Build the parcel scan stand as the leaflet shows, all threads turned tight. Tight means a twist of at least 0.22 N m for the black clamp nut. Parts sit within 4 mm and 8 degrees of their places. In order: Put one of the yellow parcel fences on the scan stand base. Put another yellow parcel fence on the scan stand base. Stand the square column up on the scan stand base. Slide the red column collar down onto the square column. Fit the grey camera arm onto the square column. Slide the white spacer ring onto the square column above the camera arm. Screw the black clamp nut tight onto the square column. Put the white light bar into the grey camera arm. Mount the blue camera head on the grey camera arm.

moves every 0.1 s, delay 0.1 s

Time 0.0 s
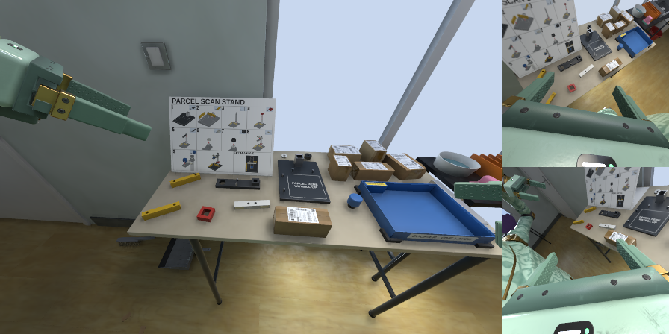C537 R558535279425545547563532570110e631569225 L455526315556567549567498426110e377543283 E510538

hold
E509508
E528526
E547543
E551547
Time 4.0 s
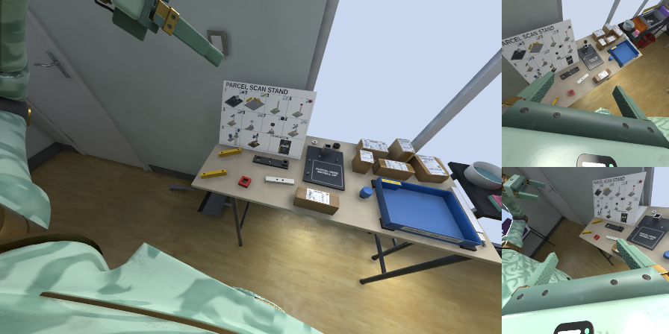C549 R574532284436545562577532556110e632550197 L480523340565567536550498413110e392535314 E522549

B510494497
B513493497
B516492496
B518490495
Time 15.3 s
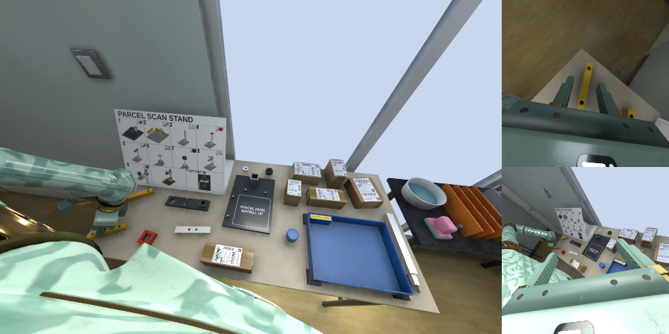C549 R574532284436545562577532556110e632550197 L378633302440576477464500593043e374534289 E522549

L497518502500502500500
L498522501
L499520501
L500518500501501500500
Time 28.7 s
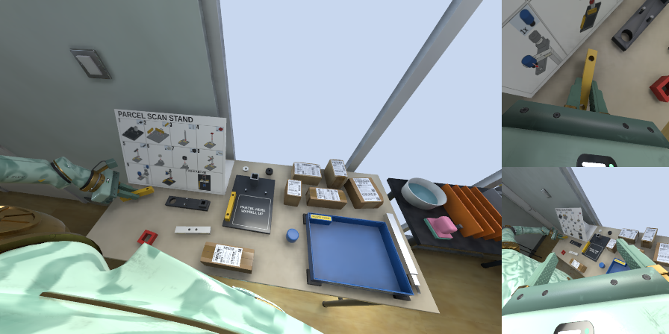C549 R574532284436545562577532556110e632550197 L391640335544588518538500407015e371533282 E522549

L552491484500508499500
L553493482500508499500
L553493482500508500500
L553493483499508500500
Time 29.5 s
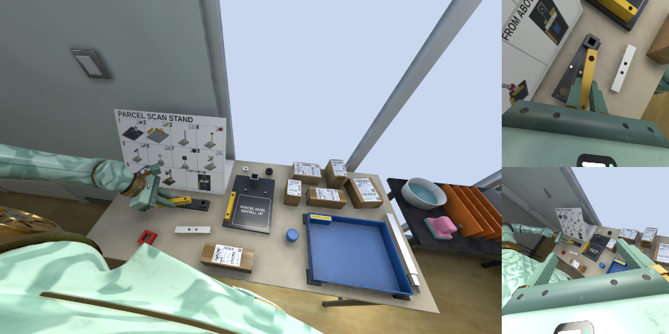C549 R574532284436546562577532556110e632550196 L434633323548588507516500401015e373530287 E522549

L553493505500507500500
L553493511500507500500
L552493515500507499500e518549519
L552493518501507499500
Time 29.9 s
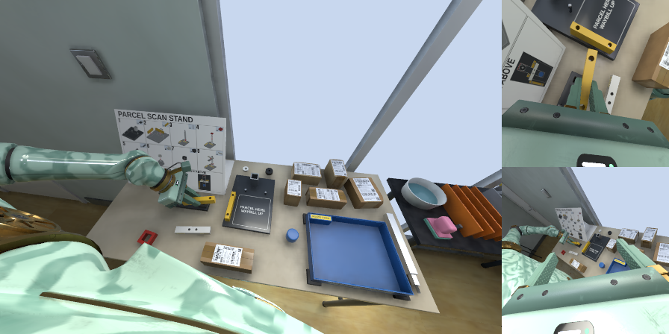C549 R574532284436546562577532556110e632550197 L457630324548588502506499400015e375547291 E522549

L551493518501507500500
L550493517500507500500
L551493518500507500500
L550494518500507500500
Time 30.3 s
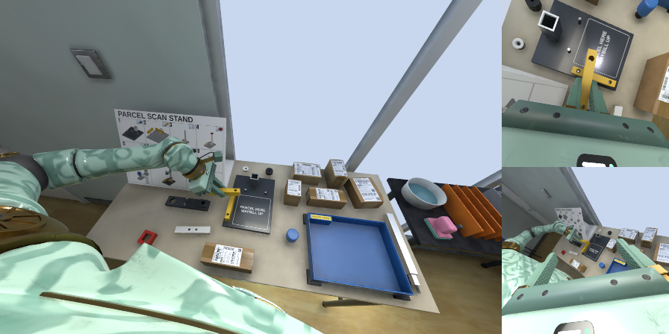C549 R574532284436546562577532556110e632550196 L478628332549587497496500400015e388565302 E522549

L549496518500506500500
L544505515500505500500
L536516512501504500500
L521521508501503499500
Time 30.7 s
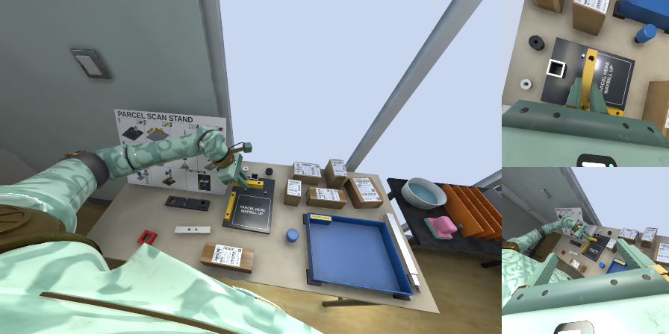C549 R574532284436546562577532556110e632550196 L496626339548587493487499401015e407574313 E522549

L508520503
L500512500
hold
hold
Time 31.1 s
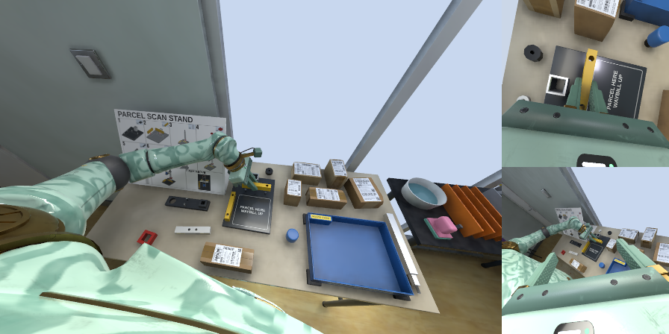C549 R574532284436546562577532556110e632550196 L504635341548587491484499401015e413579314 E522549

hold
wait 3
L499500499
L498502499499501500500
L498505499
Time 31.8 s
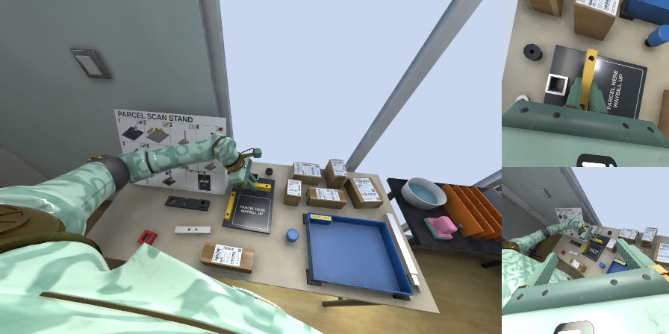C549 R574532284436545562577532556110e632550196 L504635341548587492484500401015e413579314 E522549

L499508500
L500510500
L500510500
L500510499
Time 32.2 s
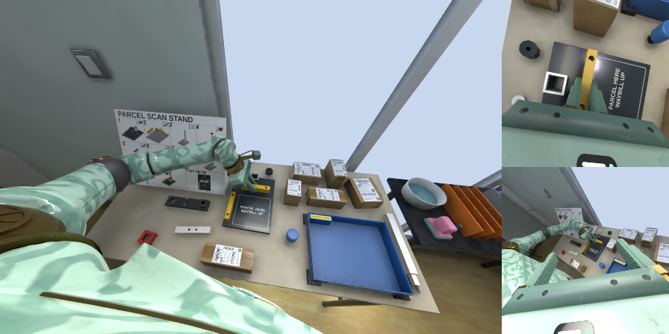C549 R574532284436545562577532556110e632550196 L503638341548587490483499402015e414580313 E522549

L500509499
L500505500
hold
hold
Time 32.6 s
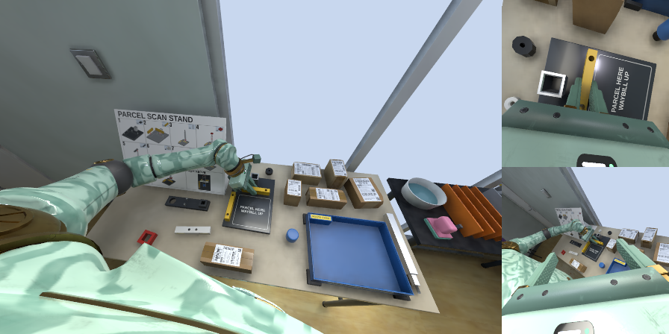C549 R574532284436545562577532556110e632550196 L504642341548587490483499401015e414581313 E522549

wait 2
L500502500
L500504500
L499505500
L500504500
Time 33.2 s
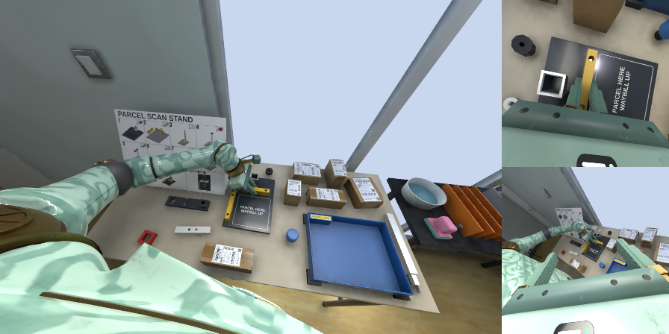C549 R574532284436545562577532556110e632550197 L504643341548587490483499401015e415581313 E522549

hold
L500503499500500499500
hold
hold
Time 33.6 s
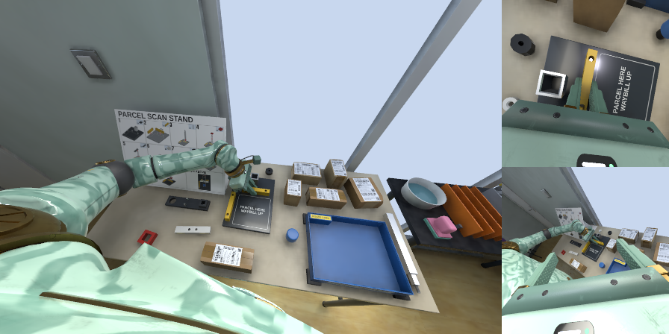C549 R574532284436545562577532556110e632550197 L504643341548587491483499401015e415582313 E522549

L500503500500500499515
hold
hold
L500502500
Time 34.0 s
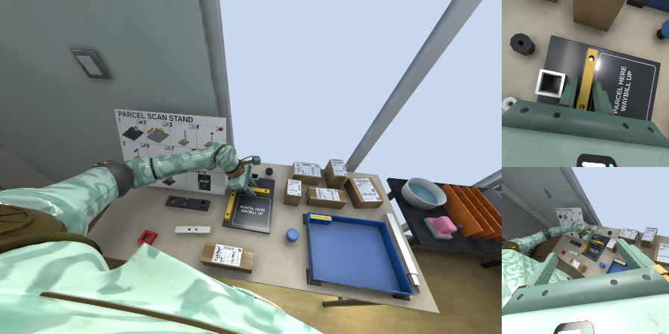C549 R574532284436545562577532556110e632550197 L504643341548587491483499401030e414582312 E522549

hold
hold
R502505501501497497500 L497492500
R505512501503494494494 L494481501
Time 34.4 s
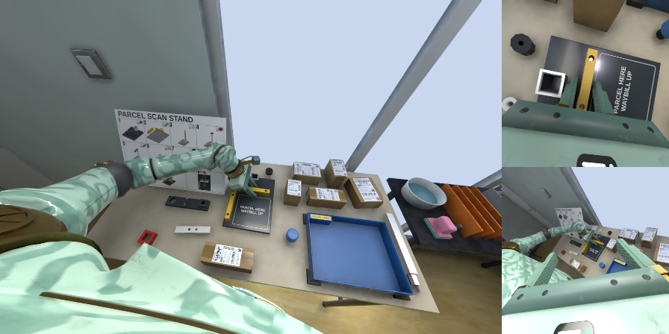C549 R574532284436546562577532556110e632550197 L503643341549587491483500401030e414582312 E522549

R507518501504491490500 L494470501
R508522501505489487496 L494464500
R510524502505487486500 L493458499
R511526502505487486497 L490454499500498500507
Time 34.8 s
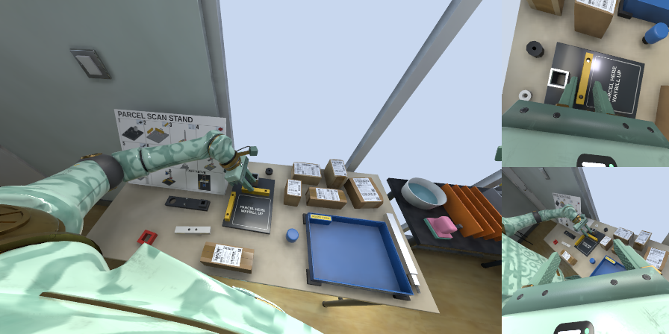C549 R577540284435552556571517568100e632551196 L501630341549587491483500401030e410577314 E522549

R511525502506487486500 L478463497500492499500
R510525501506487486496 L463476494501487498507
R510525501505487485500 L452489493501484497500
R510525502505487485496 L449496493501483496508
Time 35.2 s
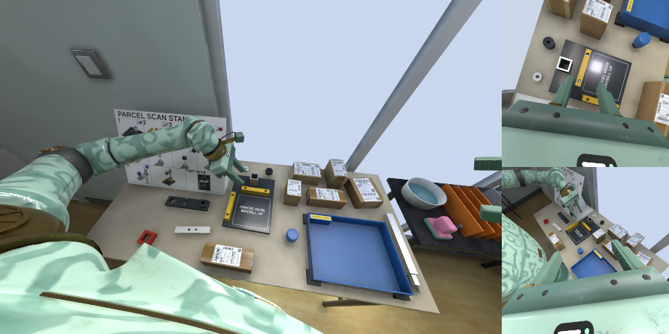C549 R581549285435559549560500580093e632552197 L492618340551586498494501400044e399569311 E522549

R512525503506487485500 L448499494501482496500
R512525502506487486496 L449499493502483497507
R512525502506487486500 L449499493502483497500
R511525502505487486496 L449499493502483497506
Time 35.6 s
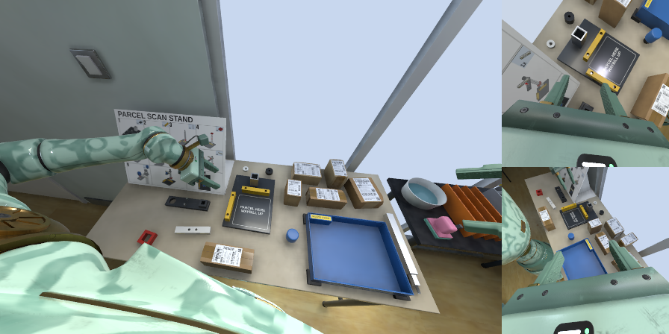C549 R586560286440568542542482589085e632552198 L471616338554583513519503402059e380554296 E522549

R511525502505487485500 L451498494502483497500
R512525503506487485496 L456498495501485497503
R512525503506487486500 L466498496501489498500
R512525503505487486496 L477499497501492498500
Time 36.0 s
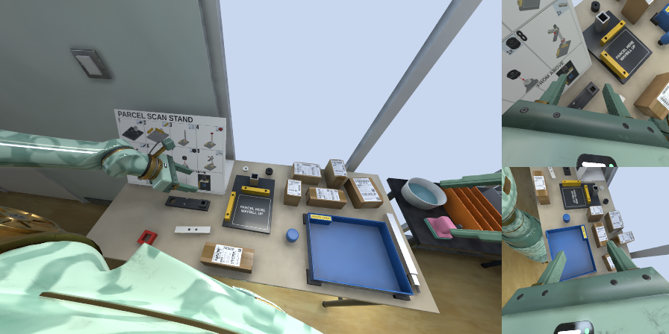C549 R591572288448577537516467593077e632553200 L449615335552580529544504410068e373529287 E522549

R513525503505487486500 L488500498
R513525503506487485497
R512525502506487485500
R512524502505488486496
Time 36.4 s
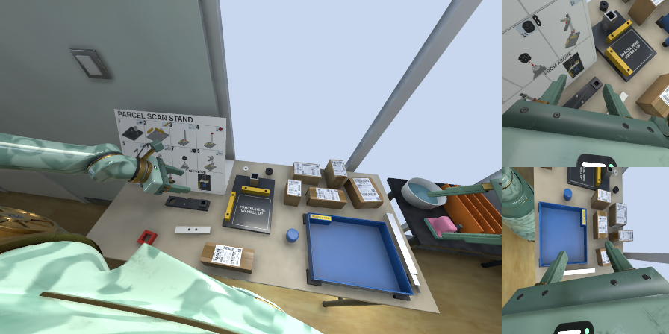C549 R596582289457584534491458590070e632554201 L444615334552579532548504412068e373523284 E522549

R513524503506487486500 L500499500
R513524504506487486496
R513524504506487486500
R512524503505487486496 L500500500
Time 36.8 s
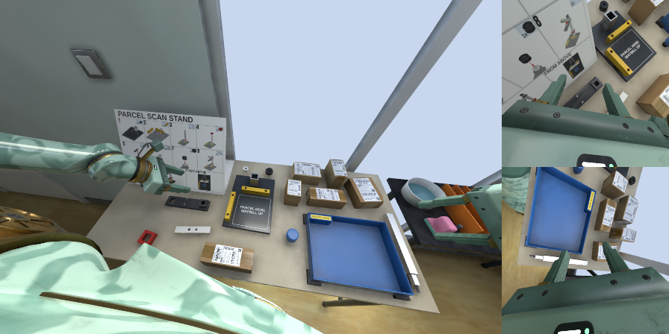C549 R602592290468588534466455583062e632555201 L444615334552579532548504412068e373523284 E522549

R512523503506487486500
R512523504506488486496
R513524504506488486500
R513523504506487485496
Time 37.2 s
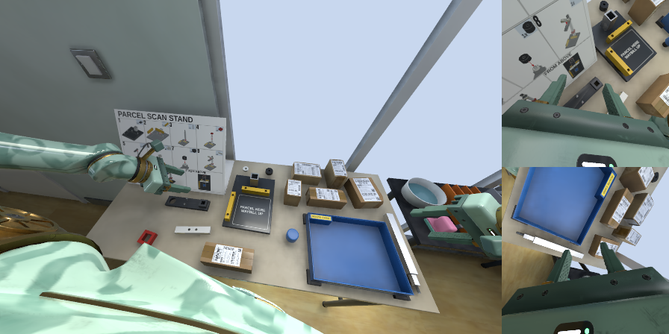C549 R606601292478590536445458572054e631556201 L444615334552579532548504412068e373523284 E522549

R512524504505487485500
R512523504505487486497
R512522504506487486500
R513523504506487486496
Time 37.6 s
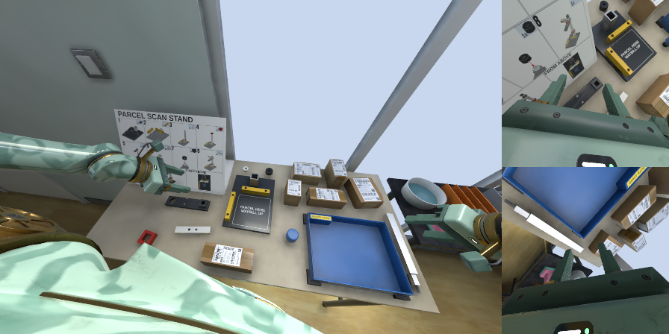C549 R612612294490591541423467554047e631559201 L444615334552579532548504412068e373523284 E522549

R513523504506487486500
R512523504506487486496
R512523504506487486500
R511522504505487486496
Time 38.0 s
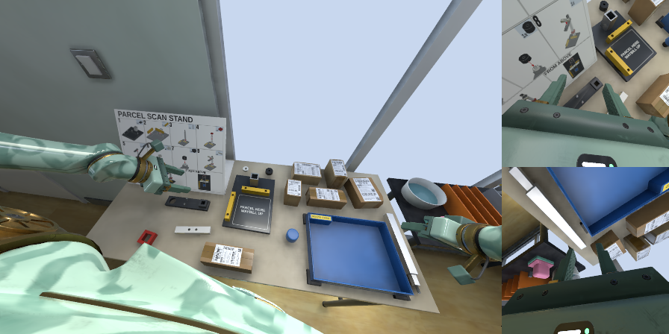C549 R617622296500588548409480535039e630561200 L444615334552579532548504412068e373523284 E522549

R511521504505488486500
R510520504505489487500
R508515503505491490500
R505510502503493494500
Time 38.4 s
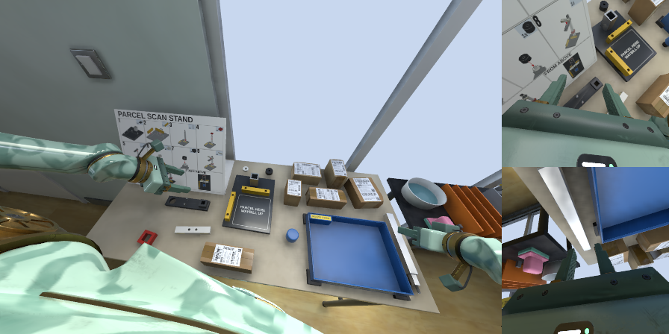C549 R622631298507583555402496518035e629564199 L444615334552579532548504412068e373523284 E522549

R503505501502497497500
hold
hold
hold
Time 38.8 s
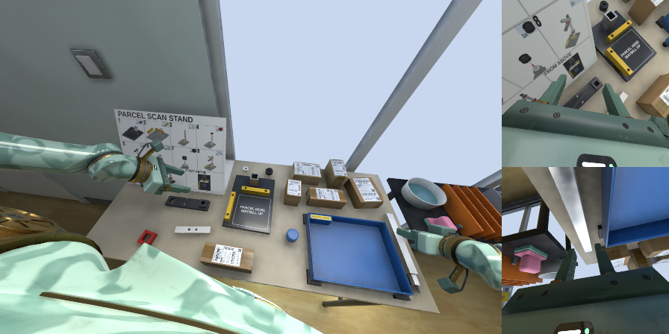C549 R623633298508582557401500514035e628566199 L444615334552579532548504412068e373523284 E522549

hold
R500509500
R499518501500501500500
R499523501
R500520501500501500500
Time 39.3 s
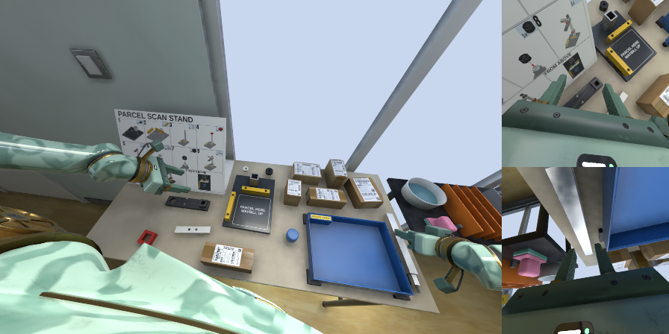C549 R623637299508582557401500514035e627568200 L444615334552579532548504412068e373523284 E522549

R500517500
R499515499
R499509499
hold
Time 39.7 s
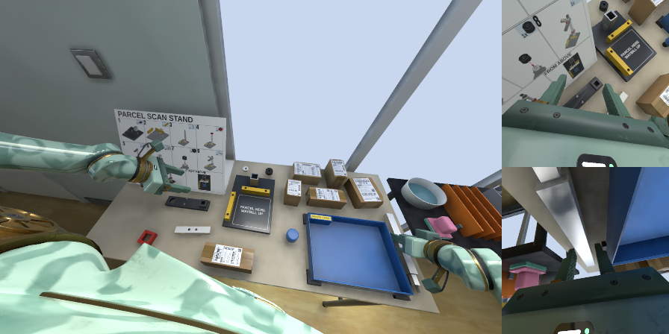C549 R623644299508582557401500515035e626572201 L444615334552579532548504412068e373523284 E522549

hold
R500499500500500500465
hold
hold
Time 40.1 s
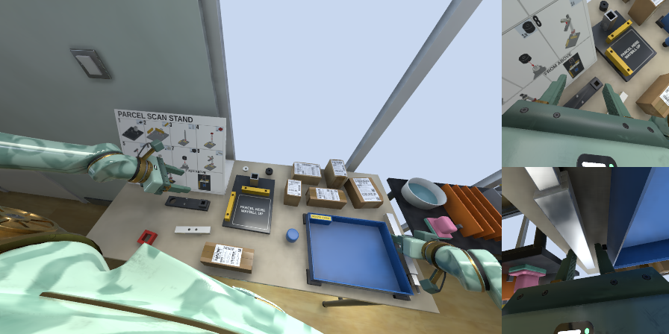C549 R623645299509582557401500515028e625573201 L444615334552579532548504412068e373523284 E522549

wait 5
R500499500
hold
hold
R500487500
R498474500499501501500
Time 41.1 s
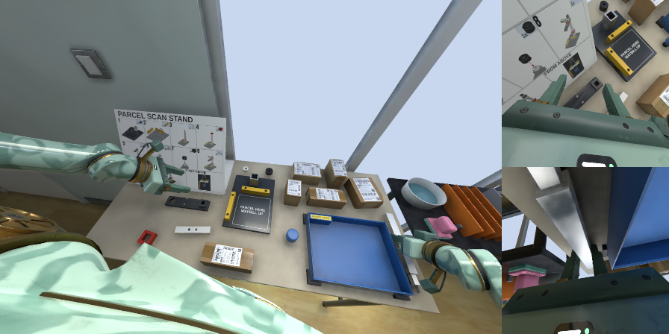C549 R623645299509582557401500515022e625573201 L444615334552579532548504412068e373523284 E522549

R491462500497503503500e506486498
R481459500495506506500
R472465500493508510500
R466476500491510512500
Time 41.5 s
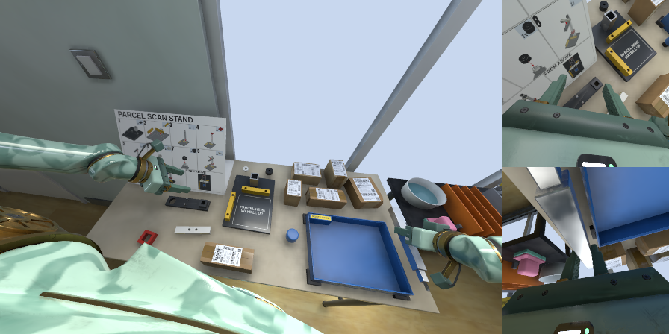C549 R619632299508584553402496520022e628568201 L444615334552579532548504412068e373523284 E522549

R463485500491511513500
R462487499491511513500
R461488499490511514500
R462487499490511513500
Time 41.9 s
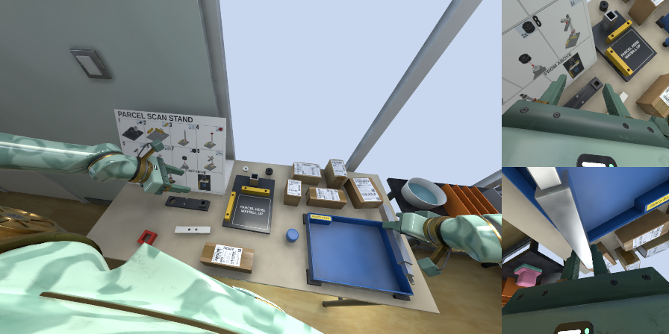C549 R603624298498591540409482538022e628569207 L444615334552579532548504412068e373523284 E522549

R462487500491511513500
R463487500491511513500
R462487500491511513500
R462487500490511513500
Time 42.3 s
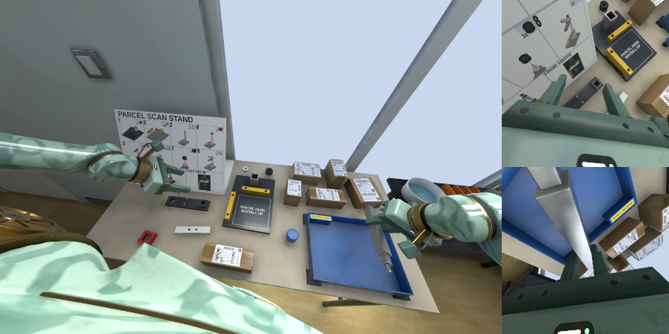C549 R587619298487595529421472555022e626572216 L444615334552579532548504412068e373523284 E522549

R462487500490511513500
R463486501491511513500e488512521
R464486505491510513500
R463486508491511513500
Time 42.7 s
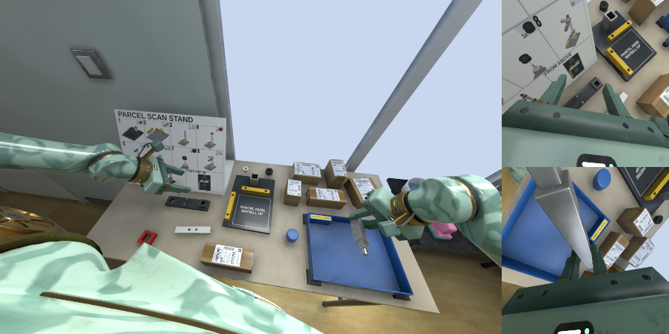C549 R572613299473594519437468570022e622576226 L444616334552579532548504412068e373523284 E522549

R464486514491511513500
R465486517491511513500
R466485521491511513500
R465485524491511513500e475511530
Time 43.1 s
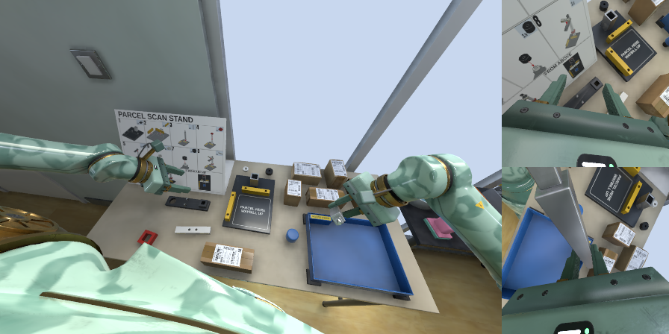C549 R559609304460591512453468582022e615580237 L444616334552579532548504412068e373524284 E522549

R465485525491511513500e472511529
R465485526492511513500e471509527
R466485526492511513500e472507525
R467485526492511513500e471506524
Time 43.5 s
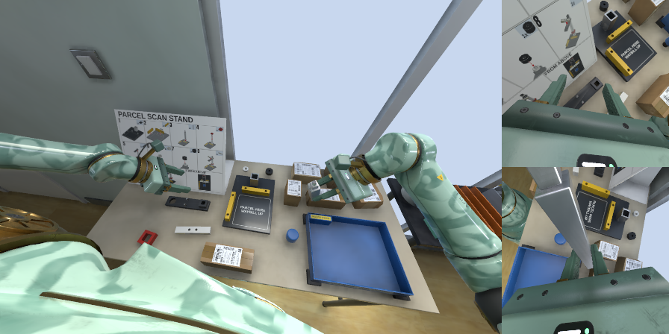C549 R542602316444582508475474593022e604583250 L444616334552579532548504412068e373523284 E522549

R467485526491511513500e469505523
R467485527491511512500
R466485527492512512500
R466486527492512513500
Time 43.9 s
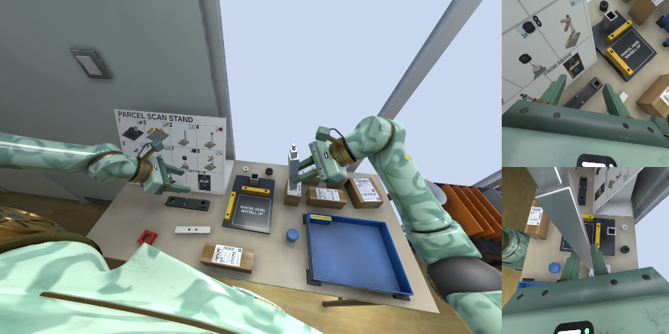C549 R528596327431572507494485599022e591585260 L444615334552579532548504412068e373523284 E522549

R467494527492512513500
R469505526492511512500e464508509
R477523520494508509500e469512501
R485536512496506506500
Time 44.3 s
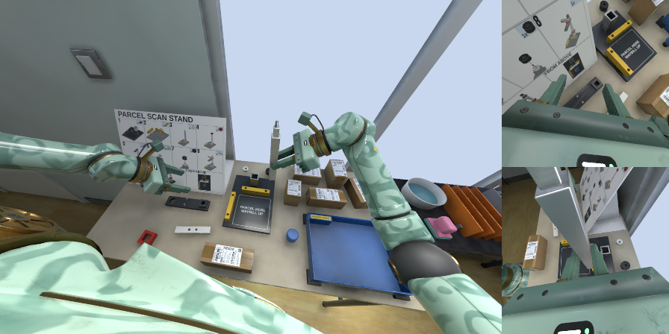C549 R515595338420560510511498599022e578586266 L444615334552579532548504412068e373523284 E522549

R494536505
R499527501
R501514500
hold
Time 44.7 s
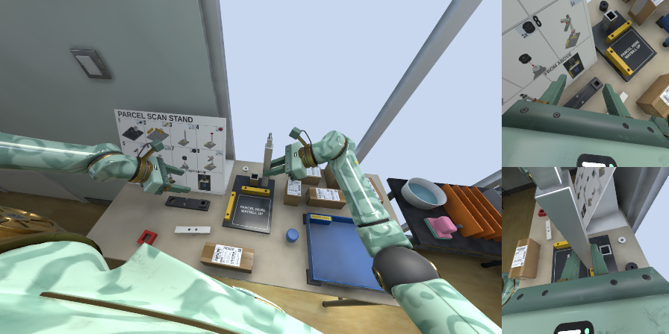C549 R512608340419557512515500599022e571590264 L444615334552579532548504412068e373523284 E522549

hold
hold
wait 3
R495500508
R489500516
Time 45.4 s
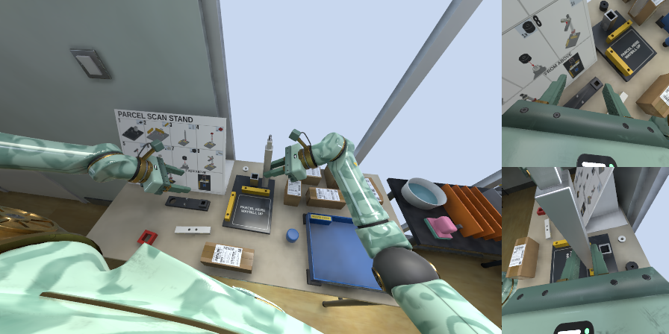C549 R512609340419557512515500599022e571591264 L444615334552579532548504412068e373523284 E522549

R483501523
R482501525500500500500
R485501522500500500500
R489501517500500500500
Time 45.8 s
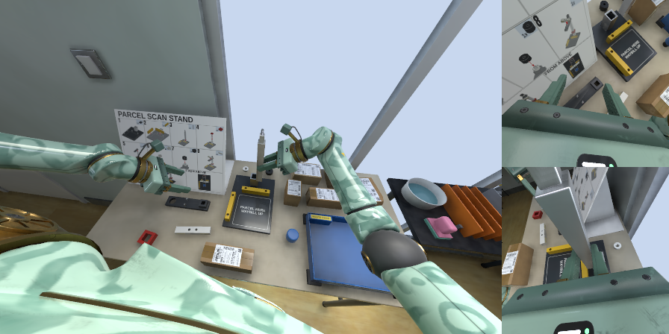C549 R506609348419557511514501599022e565583272 L444615334552579532548504412068e373523284 E522549

R495506509
R499510503
R501511499
R501510499
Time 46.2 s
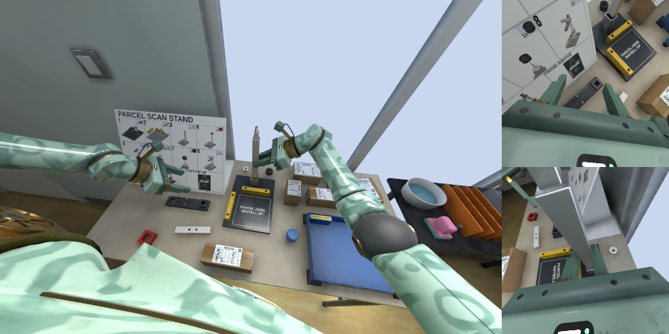C549 R503611353419557511514501599022e560578276 L444615334552579532548504412068e373523284 E522549

hold
R501505499
hold
hold
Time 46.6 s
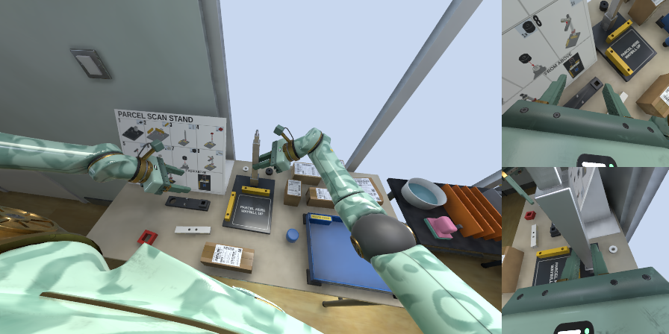C549 R503615353418557511514500599022e559578276 L444615334552579532548504412068e373523284 E522549

R501509498
R501518498
R501522498
R500519499
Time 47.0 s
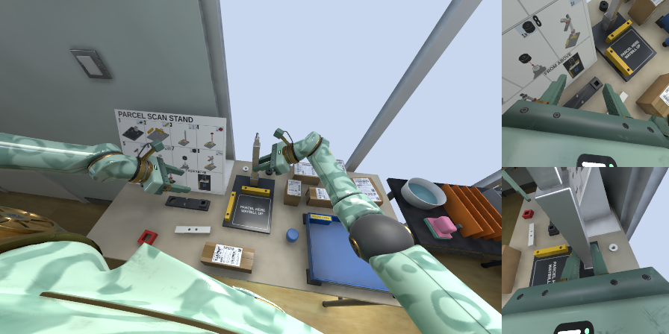C549 R503619354418556512515500599022e558578276 L444615334552579532548504412068e373523284 E522549

R501514498
R501509498
R501506498
hold
